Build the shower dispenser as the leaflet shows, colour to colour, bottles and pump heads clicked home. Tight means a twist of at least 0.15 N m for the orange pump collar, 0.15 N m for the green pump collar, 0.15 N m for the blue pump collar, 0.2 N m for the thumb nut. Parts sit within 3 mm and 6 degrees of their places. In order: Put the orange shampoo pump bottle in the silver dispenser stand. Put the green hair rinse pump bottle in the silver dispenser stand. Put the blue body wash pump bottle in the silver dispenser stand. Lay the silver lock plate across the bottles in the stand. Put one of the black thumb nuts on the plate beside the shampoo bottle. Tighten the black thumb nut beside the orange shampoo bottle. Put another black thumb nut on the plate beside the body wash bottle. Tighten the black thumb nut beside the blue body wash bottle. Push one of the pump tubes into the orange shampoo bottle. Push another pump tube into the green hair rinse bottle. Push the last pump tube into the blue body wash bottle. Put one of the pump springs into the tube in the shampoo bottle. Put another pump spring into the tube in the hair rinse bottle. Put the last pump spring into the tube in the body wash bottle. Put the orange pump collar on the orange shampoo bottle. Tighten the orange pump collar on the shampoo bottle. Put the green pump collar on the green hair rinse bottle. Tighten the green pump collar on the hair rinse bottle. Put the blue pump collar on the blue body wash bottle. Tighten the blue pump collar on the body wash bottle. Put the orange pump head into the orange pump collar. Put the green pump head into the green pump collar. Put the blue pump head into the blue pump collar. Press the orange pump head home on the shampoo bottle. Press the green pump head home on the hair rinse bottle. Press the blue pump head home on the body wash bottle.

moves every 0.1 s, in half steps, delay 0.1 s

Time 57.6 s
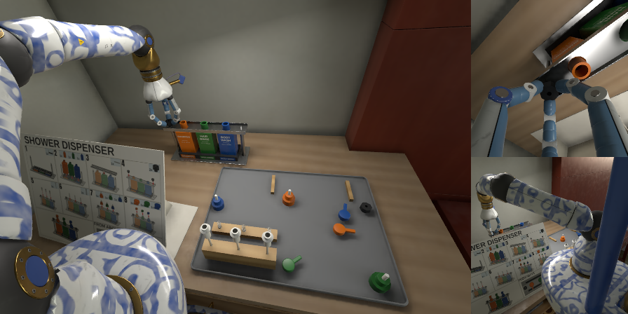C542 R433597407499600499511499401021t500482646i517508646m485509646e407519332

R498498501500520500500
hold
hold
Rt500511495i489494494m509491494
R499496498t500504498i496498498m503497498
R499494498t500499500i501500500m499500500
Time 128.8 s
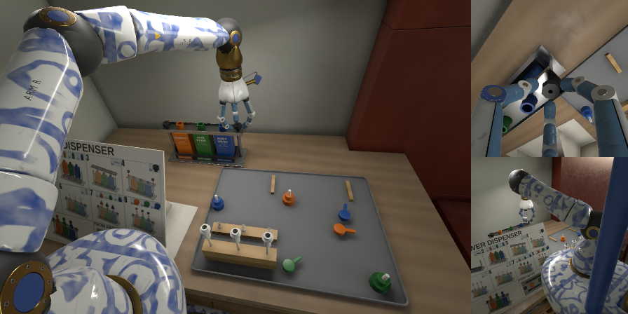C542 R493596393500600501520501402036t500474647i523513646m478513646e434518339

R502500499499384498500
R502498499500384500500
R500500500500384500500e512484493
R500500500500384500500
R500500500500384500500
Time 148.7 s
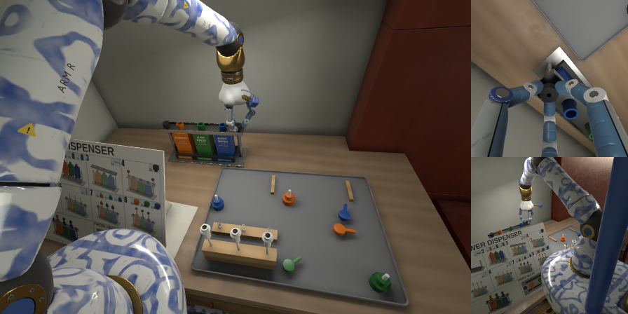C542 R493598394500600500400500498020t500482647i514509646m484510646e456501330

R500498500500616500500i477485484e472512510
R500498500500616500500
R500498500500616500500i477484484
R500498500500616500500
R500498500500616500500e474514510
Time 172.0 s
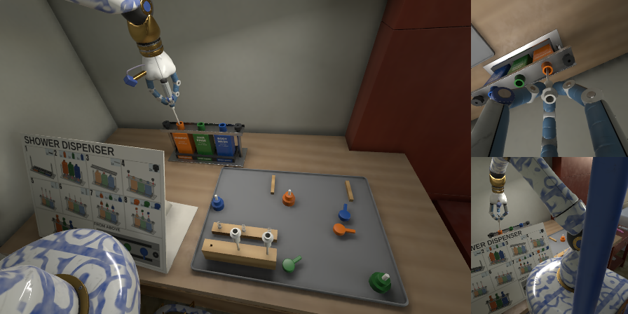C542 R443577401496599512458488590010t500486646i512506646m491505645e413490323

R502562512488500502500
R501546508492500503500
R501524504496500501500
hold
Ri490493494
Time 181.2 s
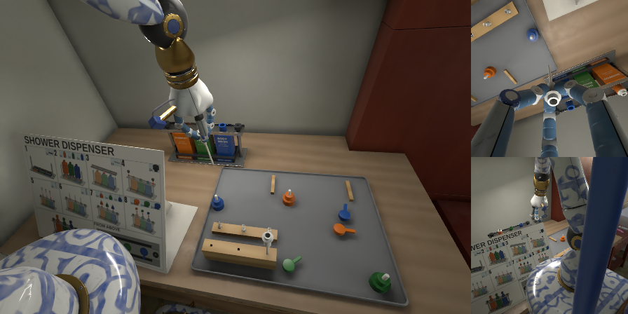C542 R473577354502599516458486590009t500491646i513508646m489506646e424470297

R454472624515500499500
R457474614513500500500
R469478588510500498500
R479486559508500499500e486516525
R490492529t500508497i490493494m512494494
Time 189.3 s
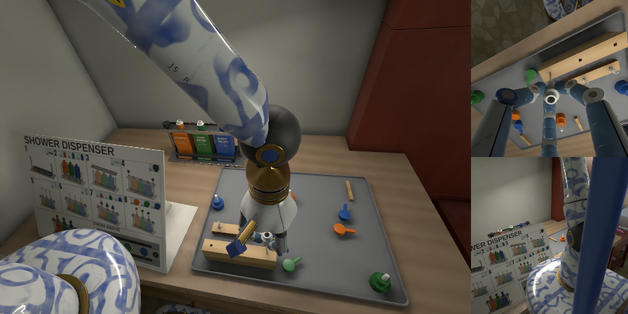C542 R508603300500600500459500591013t500487647i514508647m489506647e454479300

R500496500t500507496i490495495m510494494
R500484500t500509495i489494494m512493493
R498468501t500508496
R498454501m510494494
R500444500t500504498i493497497m507496497
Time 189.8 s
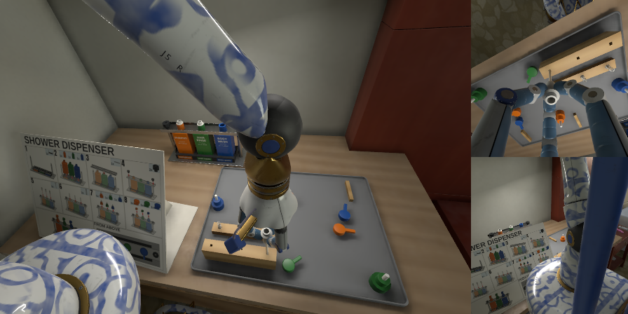C542 R507598301500600500459500591010t500488646i513507646m490506646e452477299

R500448500i492497496m507496496
R500462500t500506497i491496495m508495495
R500480500t500507497i490495495m510494495
Rt500505498i493496497m507496497
hold
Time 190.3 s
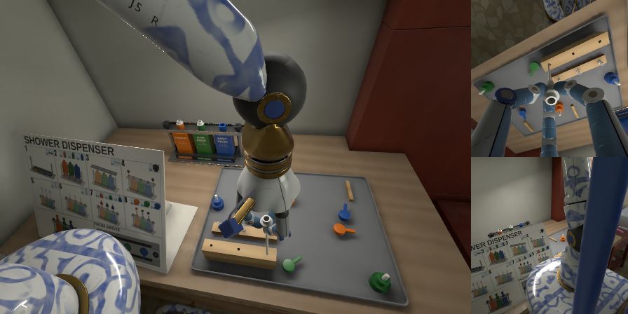C542 R507588301500600500459500591010t500488646i513508646m490505646e446473294

hold
R493496522502500499500m508496496
R485490546506498498500e479496506
R474482578508498497500
R464476603512500498500
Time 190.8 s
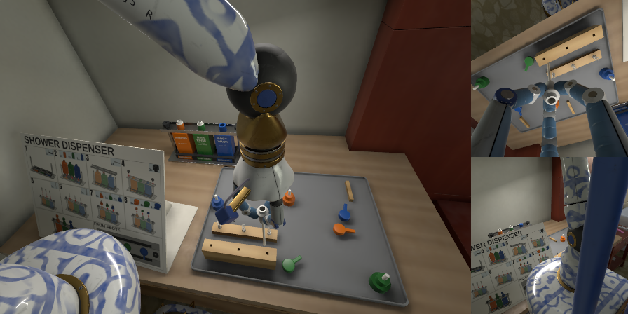C542 R505587307501600502458499591010t500488646i514508646m490505647e444472295

R458470618514500497500
R456470623514500497500t500506497i492496495m508496495
R454470624514500497500i490495495m510495494
R455470626514500497500t500507497
R455470626514500497500i490494495e469508524
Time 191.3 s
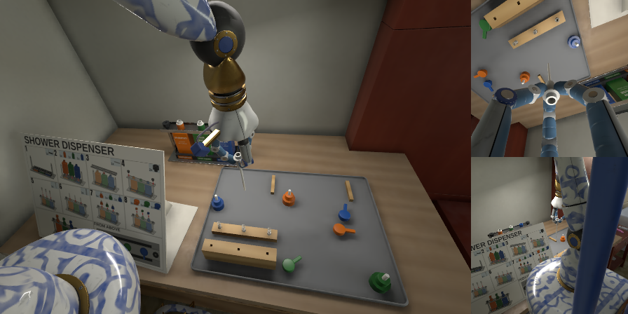C542 R494580339504599513458490590010t500488646i513508646m490505646e435471297

R455470626514500497500
R455470626516498496500
R456470623516498496500
R457472620514500497500
R461474613513500495500
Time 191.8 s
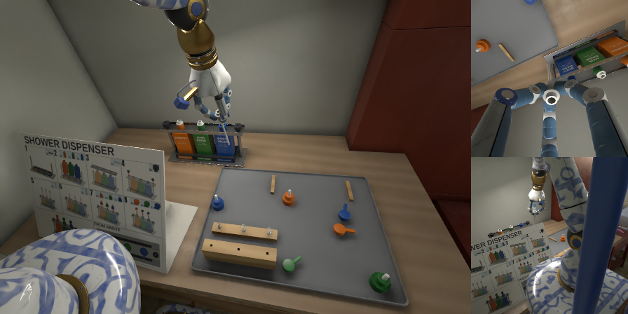C542 R483572371507597524457482588010t500488646i514507646m490505646e428474304

R471480588511498496500
R481486558
R491492529504500500500e492508512
Rt500506497i491496495m508495495
Rt500504498i492497497m506496497
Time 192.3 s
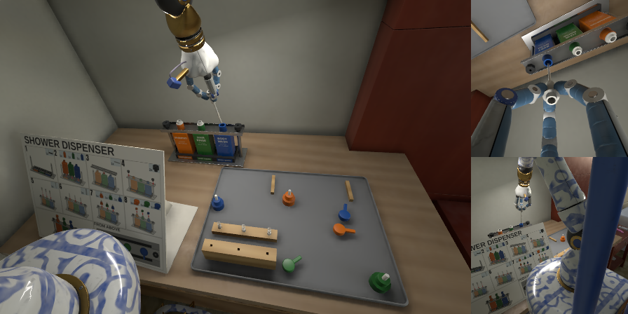C542 R477568389509595529457477587010t500488646i514507646m490505646e425479311

R501500497502500499500
Rm507497497
hold
R501502502
R505516509494500502500
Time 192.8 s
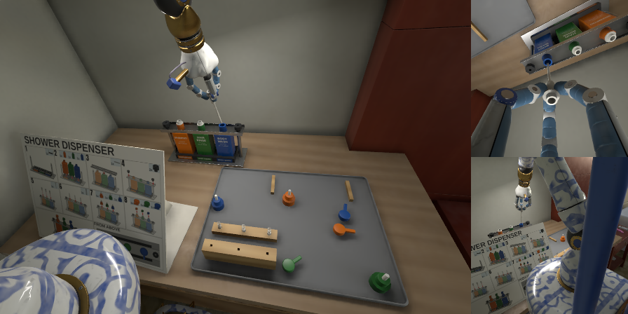C542 R477568388509595530457476587011t500488646i513508646m490506647e424478311

R509532518489500506500
R513548529480500510500
R514560533476500511500
R512572527478500510500
R509572518481500507500
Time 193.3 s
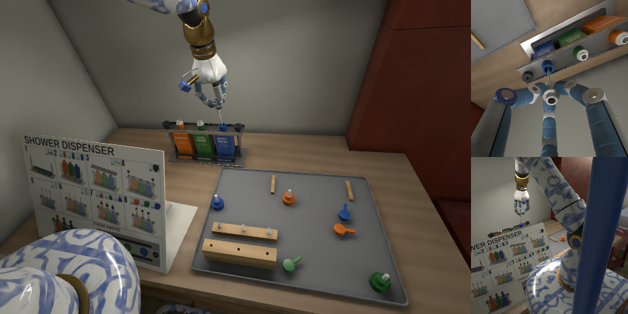C542 R480579394502599516458487590011t500488646i513508646m490506647e429489323

R506560511487500505500
R503546508492500503500
R501524504497500503500i493495496
R500508500
hold
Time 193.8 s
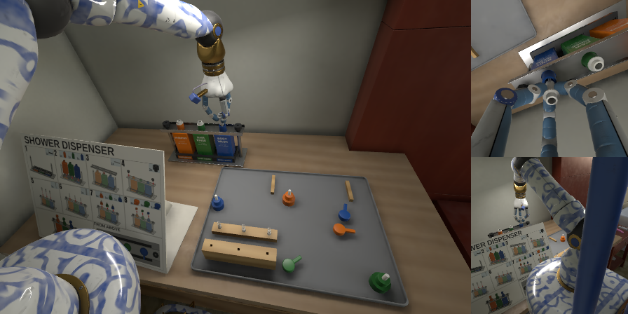C542 R481591396498600506458494591010t500488646i513508646m490506647e435502331

hold
R500506500
R502514499501500497500
R502518499
R500518500
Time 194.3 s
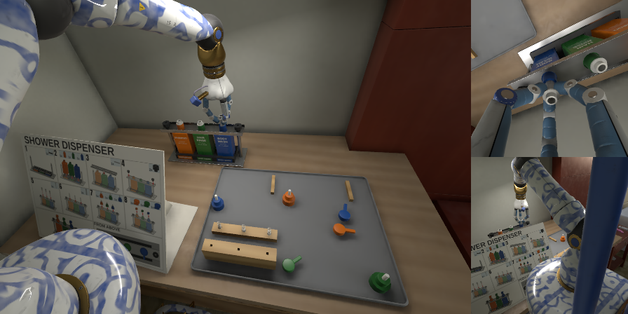C542 R481593396499600507458493591010t500488646i514507646m490506647e435502332

R500512500
hold
hold
R500504500t500503499i496498498m504498498
Rt500499500i499500500m501500500
R502506499i501500500m499501500
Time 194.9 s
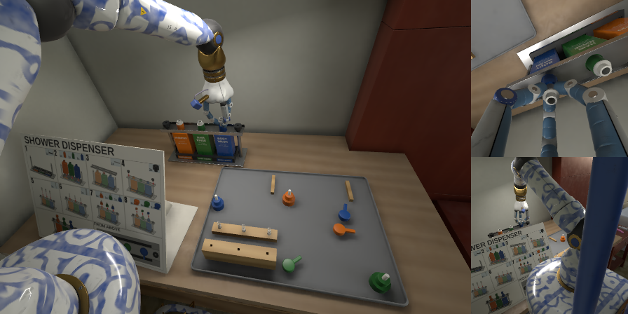C542 R481595396499600507458493591011t500487646i514507646m490506647e435503332

Rt500498500i502501501m499501500
R501510502t500498500i503501501m498501500
R501512502t500497500i504502501m498501500e496510506
Rt500492500i510506501m490506499e496508506
R502508499t500490500i513508502m491505499
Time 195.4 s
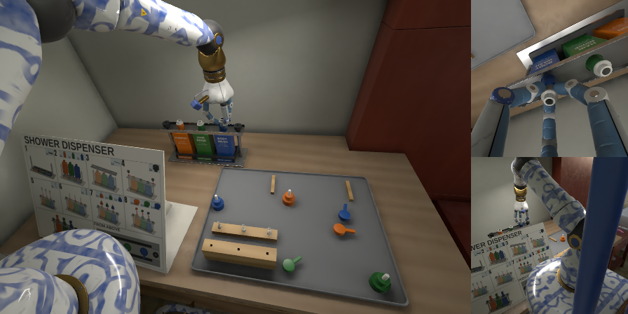C542 R481596396499600507458493591015t500484646i514507644m487507647e435504333

R500492500i514509503m493504500
R497472499t500497500i514509504
R500464496500500500500i503502502
R508468486i496498500
R521482464i493496500
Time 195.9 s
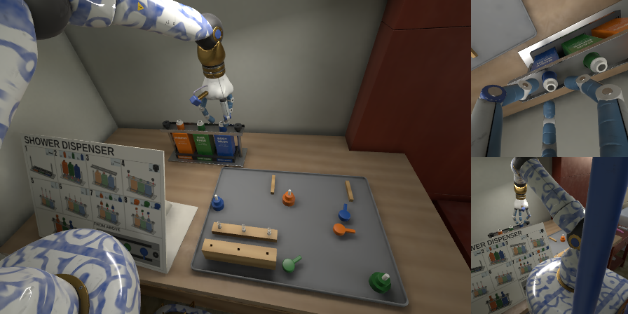C542 R481593396499600507458493591039t500475646i528516647m479512647e434502331

R531490439498500501500
R534504408
R527520390496500500500e498456467
R511536381e492460467
R497546382495502498500
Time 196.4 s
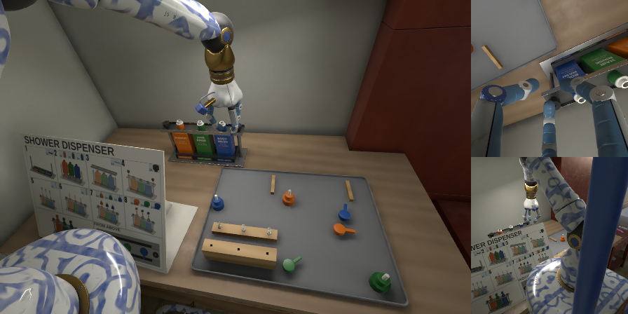C542 R488591378499600506458494591034t500475646i521512647m479512647e436492324

R486552382
R478554382494500500500
R472556384
R471554387494500500500
R472552391e516488481
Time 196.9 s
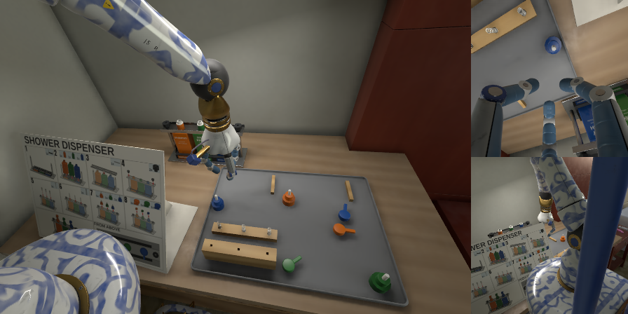C542 R484605347500600504459497591033t500475646i521512647m479512647e436484315

R479548397496500500500e524492485
R487536419
R491524446
R495512474
R499504492
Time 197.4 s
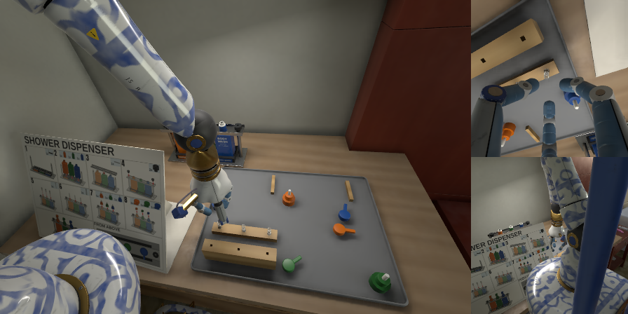C542 R479616324500600501458499591033t500475646i521512647m479512647e443481310

hold
hold
R499514496498500501500t500504500i495497500m505498500
R500528494
R500534496t500504500i495497500m505497500
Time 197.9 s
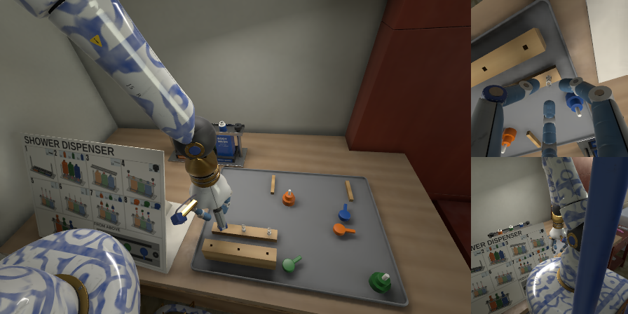C542 R478618322500600500458500591029t500477646i519511647m481511647e444482311

R499530498t500504500i497498500m504498500
R499518498t500501500i497498499m502498499
R500506500t500505498i493496497m507496497
Rt500501500i499499500m501499500
Rt500503499i496498498m504498498
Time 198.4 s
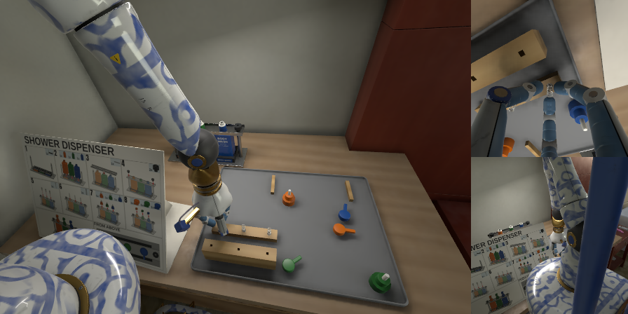C542 R478623322500600500459500591018t500481646i514508646m486508646e449486313

Rt500499501i501500501m499501501
Rt500503501i497499501m502499501
hold
Rt500504501i497498501m503498501
Rt500505500i496497500m504498500
Rt500506500i495497500m505497500
Rt500504500i497498500m503498500
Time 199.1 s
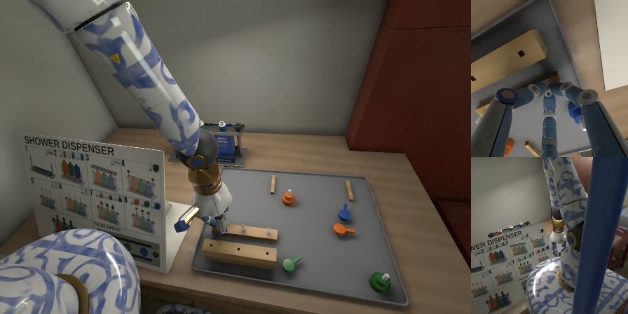C542 R478623322500600500459500591007t500488647i509505647m490506647e449486313

Rt500502498i496498497m504498497
R500498500t500502498
R500488500m503498497
R500476500i497498498
R500472500
